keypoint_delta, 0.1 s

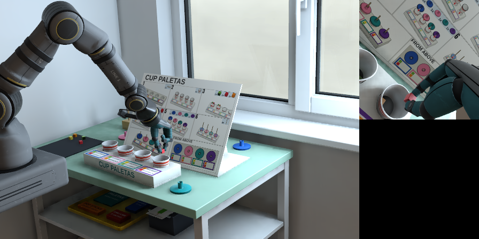R -83 545 1503, -1 100 0, 68 1 74, 3, tips 13 28 104, 13 49 105, 6 37 59. Base. Camera 640, -2 29 96, 100 6 0

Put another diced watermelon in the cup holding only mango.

R501501499505501504499500497t500504499i501497499m500500501 B500500500
